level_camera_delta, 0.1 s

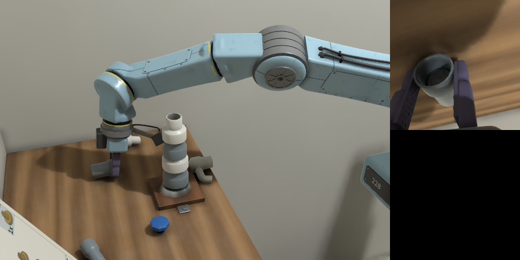R -178 595 806, -11 98 -14, 26 -11 -96, 37. Base. Camera 625, 0 52 85, 100 0 0

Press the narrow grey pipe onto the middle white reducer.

R499480505499502514490 B500500500
